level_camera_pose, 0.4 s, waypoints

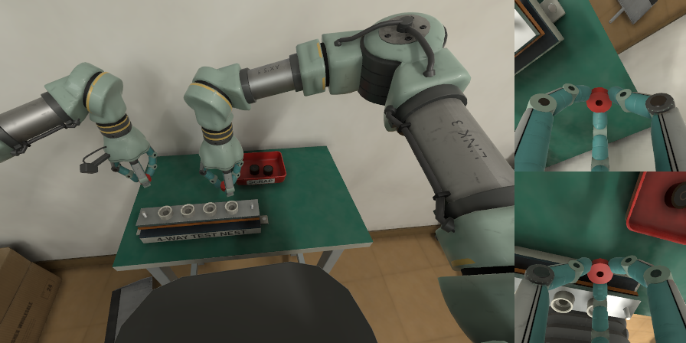R -77 426 363, 0 100 0, 99 0 -17, 23, tips 0 -19 146, 16 10 146, -17 10 146. L -294 431 391, 0 100 1, -100 0 -7, 22, tips 0 18 146, 17 -10 146, -16 -10 146. Base. Camera 502, 0 72 69, 100 0 0
R481606341500600500599500483023t500500500i500500500m500500500 L426608348500600501400500493022t500500500i500500500m500500500 B500500500

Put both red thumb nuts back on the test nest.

R486602336500600500594500533008t500516492i480488488m521488487 L431602336500600500400500493008t500485493i478513487m520510489
